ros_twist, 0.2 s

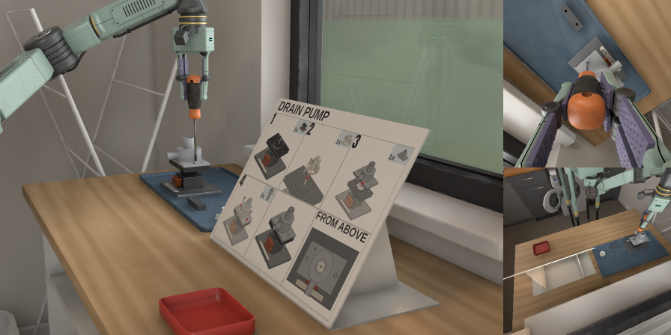R 754 -7 249, 0 0 -100, -59 81 0, 31. Base. Camera -21 -1272 403, 58 78 -22, 80 -60 0

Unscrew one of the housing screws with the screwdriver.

twist: {linear: {x: -0.003, y: 0.001, z: -0.018}, angular: {x: 0.01, y: 0.00, z: -0.91}}
gripper: {position: 0.000}
cmd_vel: {linear: {x: 0.000, y: 0.000}, angular: {z: 0.00}}
